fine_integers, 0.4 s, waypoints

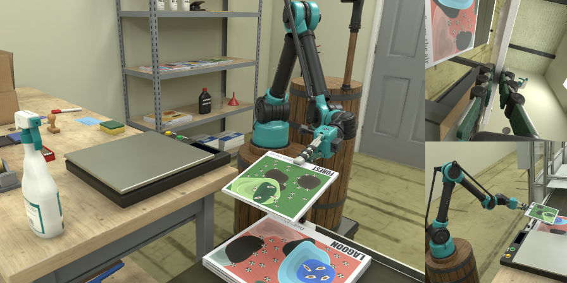R 729 415 184, 98 1 -19, 19 0 98, 9. Camera 1494 831 558, -67 -65 -35, -70 71 1
72875,41455,18421,13492,13564,11139,941

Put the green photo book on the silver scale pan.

77299,29376,25051,13342,13352,11212,0
